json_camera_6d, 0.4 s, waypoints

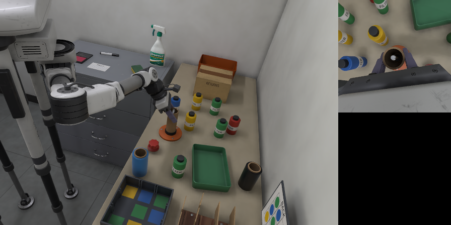R 23 16 1024, 48 71 51, -4 60 -80, 44. Base. Camera 742, 11 -78 -61
{"arm": {"position": [0.023, 0.016, 1.024], "rotation": [0.877, -0.363, -0.315, -0.037, 0.602, -0.797], "gripper": 0.044}, "base": [0.000, 0.000, 0.000]}

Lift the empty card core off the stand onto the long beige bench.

{"arm": {"position": [0.040, -0.097, 0.924], "rotation": [0.876, -0.353, -0.327, -0.055, 0.601, -0.797], "gripper": 0.041}, "base": [0.000, 0.000, 0.000]}
